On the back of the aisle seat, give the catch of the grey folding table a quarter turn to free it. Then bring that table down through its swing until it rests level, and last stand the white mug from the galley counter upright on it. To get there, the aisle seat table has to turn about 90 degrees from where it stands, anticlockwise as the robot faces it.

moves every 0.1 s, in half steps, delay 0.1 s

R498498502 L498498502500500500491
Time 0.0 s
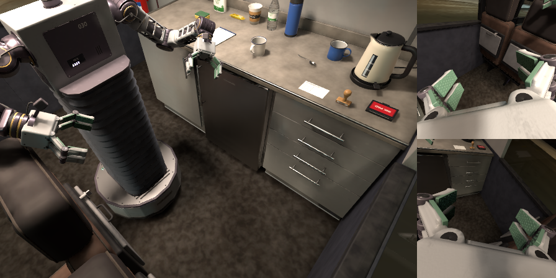C550 R407633360583554513518496402112e262626367 L484658465497539408411457485112e426682585

R495486507 L491490491500498502500
R489468511 L479478472498496504483
R482446518500498500500 L467464451498494504500
R478430522 L456456434499492506489
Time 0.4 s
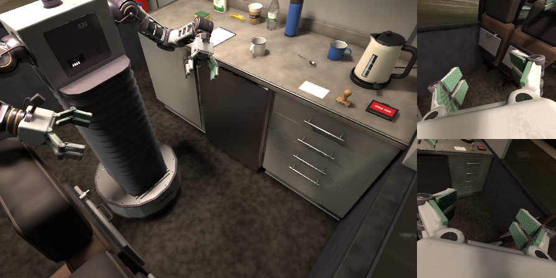C550 R405627362583555513518496402112e261624367 L480655460498538408413455483094e429681584

R474418527500498498500 L446450421497492508500
R471414531500496498500 L442448413497492508489e561496448
R469412535 L437448411497490508500e560502430
R469412535500496500500 L437450411495490509500e554508417
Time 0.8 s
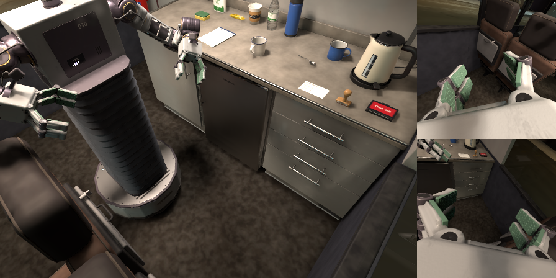C550 R400610368583554514520496402112e260620368 L469645441502537407417449478076e442680574

R467412535500496498500 L435456410493492509491e545516401
R467414537500496498500 L431460408493494507500e532522389
R464414540500496500500 L427466408491494507489
R462414542500496500500 L425474407488496505500
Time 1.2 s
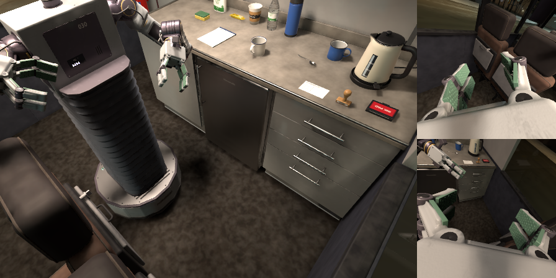C550 R393592375583554516522495403112e264620366 L455638422505533406421444476059e448684552

R460416546502496498500 L421486407486502501490
R458418550502494498500 L415498412484508496500
R457422552500494498500 L408508418479516490490
R455426554500494498500 L403516429474524482500
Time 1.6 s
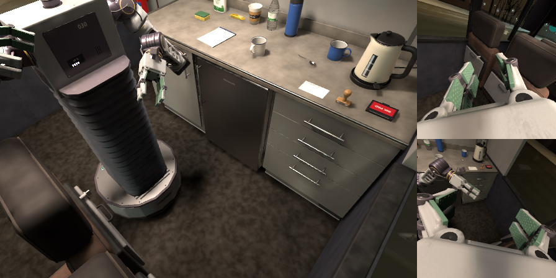C550 R384576384583553519525495403112e269618363 L438637402501523403418444486041e443689535

R455436556 L400518439474532476489
R457446554500494500500 L397512447473540470500
R464462546 L399500455473544470500
R473474535500496500500 L408490460475544472500e569446469
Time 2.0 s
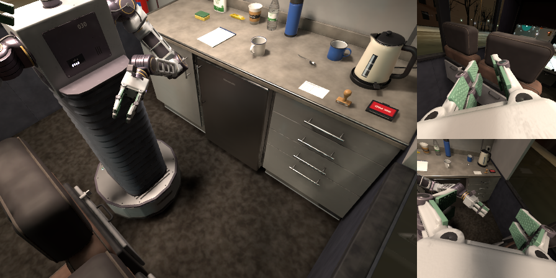C550 R375565394582553521528495404112e273615361 L417640390478506403410461518030e445688531

R480484526 L414482464479542472500e572438455
R489490515500498498500 L416472466481540474500e555444439
L416466466482538476500e543444428
L419460467482538476500e537438422
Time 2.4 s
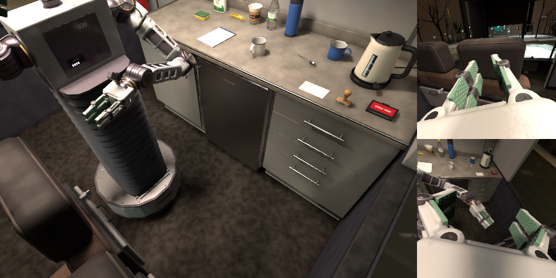C550 R373563397583552522529495404112e272614361 L399635382452500412414482547030e456677519

L423456467484536477500e524440417
L435458472488530481500e507456423
L450466481491524485500
L469478491493516491500
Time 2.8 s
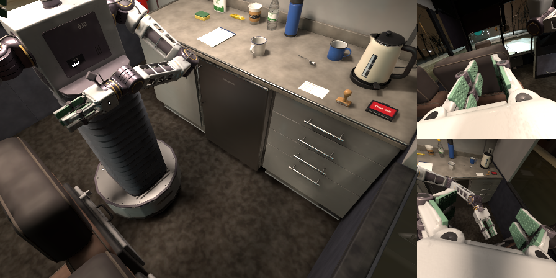C550 R372563397583552522529495404112e272614361 L386628375434500425425498566030e458668504

L488488499
hold
hold
hold
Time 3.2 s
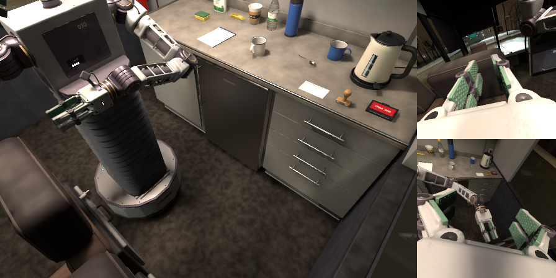C550 R373563397583552522529495404112e272614361 L384627375432500427427500568030e458667502

hold
R498496504
R499494508 L498496504
hold
L501494506
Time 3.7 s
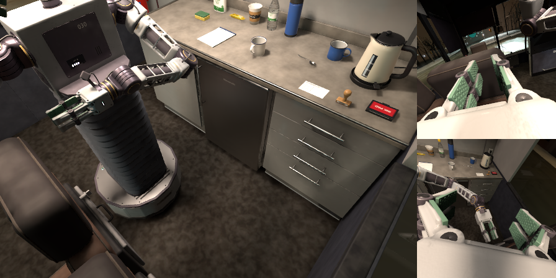C550 R372563398583552522529495404112e273614361 L384627374432500427427500568030e458667502

hold
hold
L498498504
R498500504 L498502504
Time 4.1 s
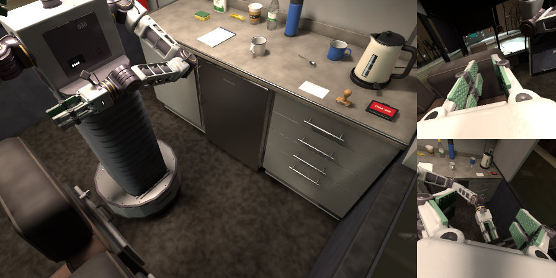C550 R372563398583552522529495404112e273614361 L384626375432500426426500568030e458667502

R498508504e502514500 L498510504e500512498
R500518504e506524497 L500518504e500520496
R500528504e508534497 L500526502e500530496
R500532504e502536500 L500530502e500534496
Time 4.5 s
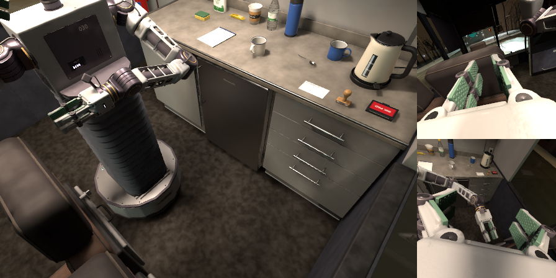C550 R372567398583552522529495404112e273618361 L384631375432500426426500568030e458671502

R500540504e498542500 L498540504e498542498
R500546504e492546503 L498546504e496548500
R498546504e490544505 L500544504e496546500
R498540504e496542502 L500540504e498542498
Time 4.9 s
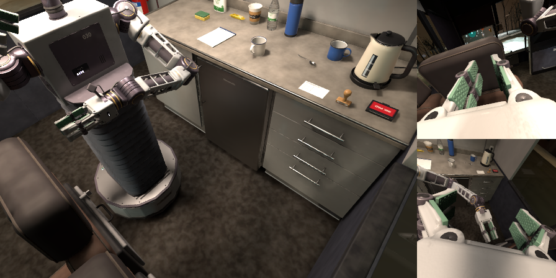C550 R372577398583552522529495404112e271627362 L384640375432500427427500568030e458680503

R498536504e504542498 L500536504e500540496
R500540504e502544500 L500540502e498542496
R500538504e502542500 L500538502e498542496
R500538504e502542500 L498538504e498542498
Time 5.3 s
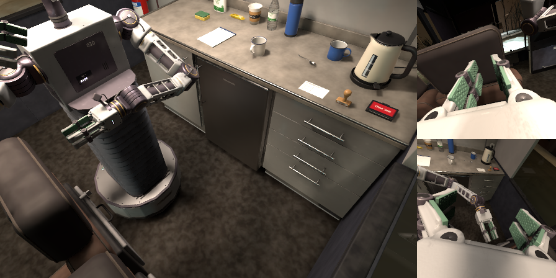C550 R372585398583552522529495404112e271636362 L384649374432500427427500568030e458689503

R498536504e504542498 L498534504e500540498
R500538504e500542500 L500538504e500540498
R500538504e502542500 L500538504e500542498
R500540504e500544500 L500540504e498544498
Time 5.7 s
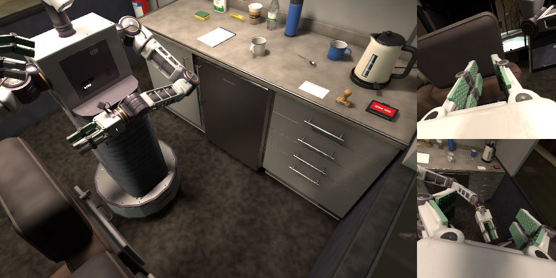C550 R372594398583552522529495404112e271644362 L384658375432500427427500568030e458697503

R498540504e502544500 L498538502e498542496
R498538504e502542500 L498538502e498542496
R500536504e504542498 L498536504e500542496
R500540504e504544498 L500538504e500544498
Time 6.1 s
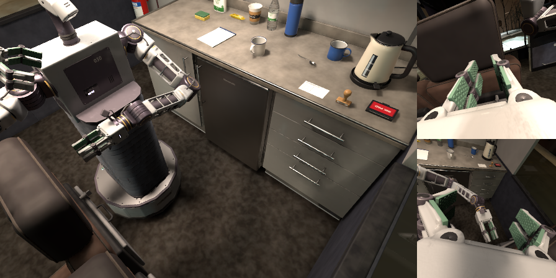C550 R372603398583552522529495404112e271653362 L384667375432500427427500568030e458706503

R500544504e500546500 L500542504e498546498
R500542504e502546500 L500542502e498544498
R498540504e500544500 L500542502e498544498
R498538504e502542500 L500538504e500542498
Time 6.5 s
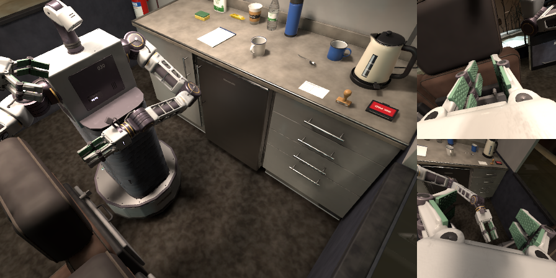C550 R372612398583552522529495404112e271663362 L384676375432500427427500568030e458715503

R500540504e502544500 L500540504e500544498
R500540504e504544498 L498538504e498544496
R500540504e502546500 L498540502e498544498
R500540504e500544500 L498540502e498542498
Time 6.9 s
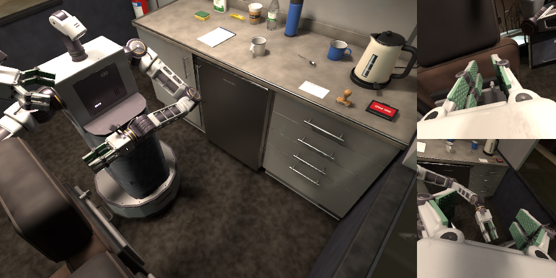C550 R372621398583552522529495404112e271672362 L384685375432500427427500568030e458725503

R500538504e500542500 L500538502e500542498
R500540504e502544500 L500540504e500544498
R498542502e502548500 L500542504e498546498
R500542502e500546500 L500542502e498546498
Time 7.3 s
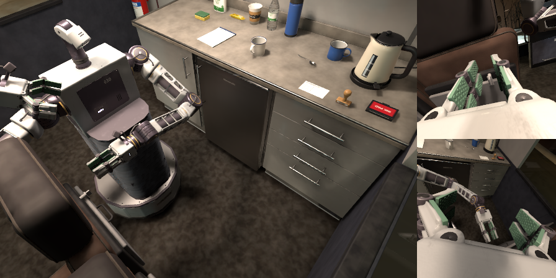C550 R372630398583552522529495404112e271681362 L384694375432500427427500568030e458734503

R500542504e500544500 L500540502e498544498
R498540504e502544498 L500538504e500542498
R498536504e508542497 L500534504e500540496
R500528504e515540493 L498530502e501538494
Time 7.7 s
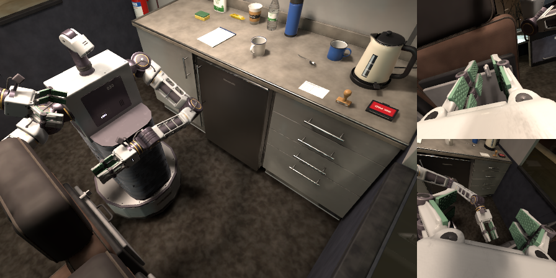C550 R372639398583552522529495404112e271690362 L384703375432500426426500568030e458743503

R500520504e515532493 L498522502e501530494
R500512502e508520497 L500512502e500520496
R500504504 L500504504
hold
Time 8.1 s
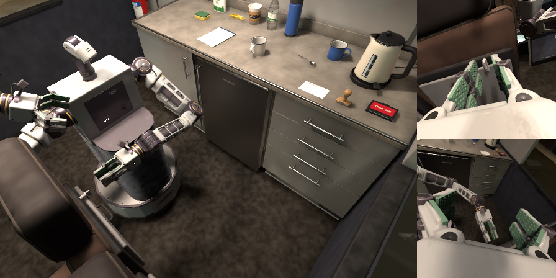C550 R372642398583552522529495404112e273694361 L384706375432500427427500568030e458747502

hold
R500500502
hold
L498498502500500500497
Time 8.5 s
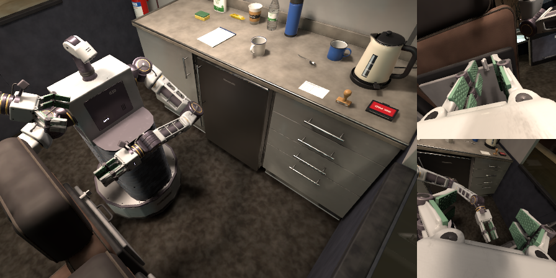C550 R372643398583552522529495404112e273694361 L384707375432500427427500568030e458747502

L491502489
L483506473
L476510460
L472510456500498500500
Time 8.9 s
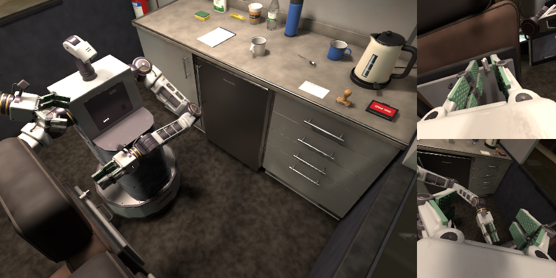C550 R372643398583552522529495404112e273694361 L381708369432500427427500568027e455747497

L472508462
L477504470500498500496
L482498478
L482496482500500500500
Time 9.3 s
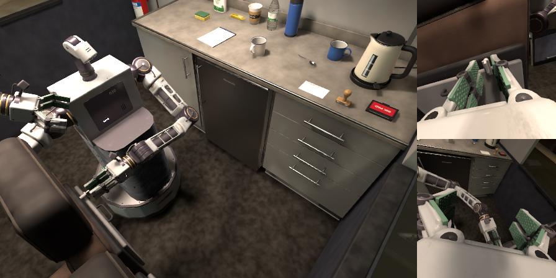C550 R372643398583552522529495404112e273694361 L376710362433500426426500567023e451746491

L485498489
hold
hold
L500496504500500500476
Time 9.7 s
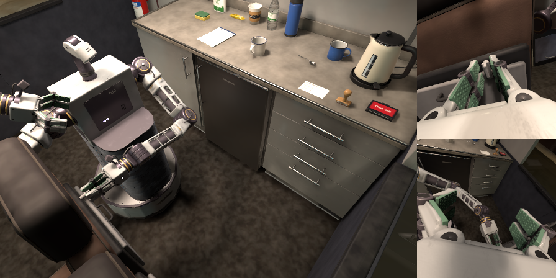C550 R372643398583552522529495404112e273694361 L375710360433500426426500567023e450746489

hold
hold
hold
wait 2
L502496502518500518500
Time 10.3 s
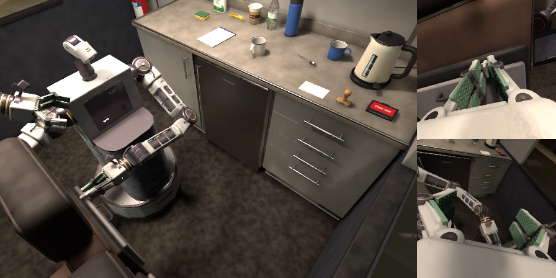C550 R372643398583552522529495404112e273694361 L374710360432500426426499568016e450746489

L500496502536500541500e488512497
L500496502549500554500e457538496
L502496502554500561500e425562495
L504496500556500563500e427554495
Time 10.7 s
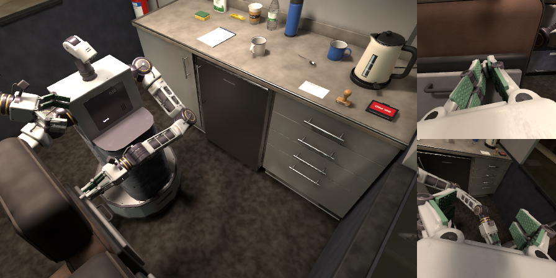C550 R372643398583552522529495404112e273694361 L374710361432501426432462562016e443752489

L504496500558498565500
L506496499558498565500
L506496497558498567500
L508498497558498567500
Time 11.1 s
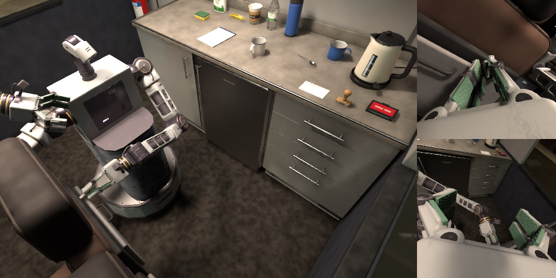C550 R372643398583552522529495404112e273694361 L373709361432500427461415536016e435757488

L508498497554498559500
L508500497543498548500e476514496
L508502497529498531500e480510498
L510502497516498517511
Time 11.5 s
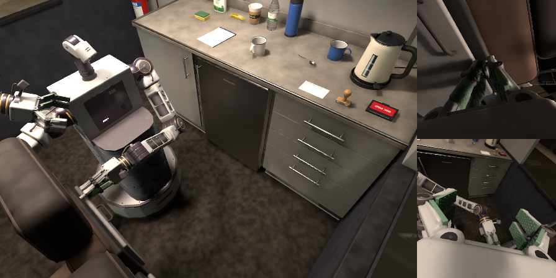C550 R372643398583552522529495404112e273694361 L373709362432500427497400503016e431760488

hold
hold
L498496502
R497496506500500500500
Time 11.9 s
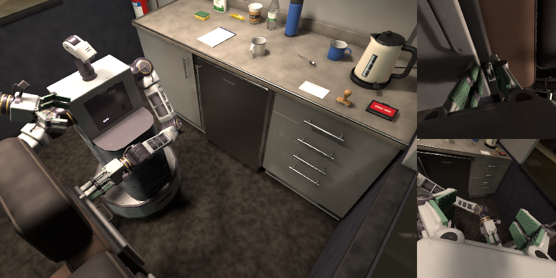C550 R373643397583552522529495404112e273694361 L374709361433500426501400499027e431760488

hold
R500496504
hold
hold
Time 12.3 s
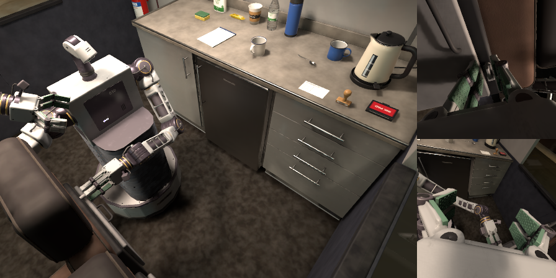C550 R372643398583552522529495404112e273694361 L374709361433500426501400499027e430760488

L503498506
L516496519
L531496531
L539496532496498504500
